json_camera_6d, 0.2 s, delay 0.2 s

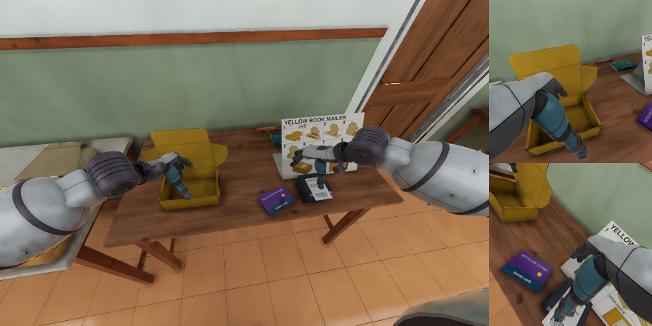R 255 42 667, 0 68 73, -55 -61 57, 119, tips 21 -14 152, 30 129 154, 6 130 155. L -210 59 610, 41 57 71, 15 73 -67, 85, tips 21 14 152, 21 -129 153, 9 -54 93. Base. Head -9 47. Camera 1460, 0 -68 -73
{"right": {"position": [0.255, 0.042, 0.667], "rotation": [-0.836, 0.400, -0.375, -0.548, -0.611, 0.571], "gripper": 0.119, "thumb": [0.021, -0.014, 0.152], "index": [0.030, 0.129, 0.154], "middle": [0.006, 0.130, 0.155]}, "left": {"position": [-0.210, 0.059, 0.610], "rotation": [0.897, -0.385, -0.217, 0.151, 0.729, -0.668], "gripper": 0.085, "thumb": [0.021, 0.014, 0.152], "index": [0.021, -0.129, 0.153], "middle": [0.009, -0.054, 0.093]}, "base": [0.000, 0.000, 0.000], "head": [-0.150, 0.822]}

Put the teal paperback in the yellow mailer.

{"right": {"position": [0.255, 0.042, 0.667], "rotation": [-0.836, 0.400, -0.376, -0.548, -0.611, 0.570], "gripper": 0.119, "thumb": [0.021, -0.014, 0.152], "index": [0.030, 0.130, 0.154], "middle": [0.006, 0.130, 0.155]}, "left": {"position": [-0.209, 0.059, 0.610], "rotation": [0.898, -0.384, -0.216, 0.151, 0.729, -0.668], "gripper": 0.086, "thumb": [0.021, 0.014, 0.152], "index": [0.021, -0.130, 0.153], "middle": [0.009, -0.054, 0.093]}, "base": [0.014, -0.068, -0.002], "head": [-0.151, 0.822]}
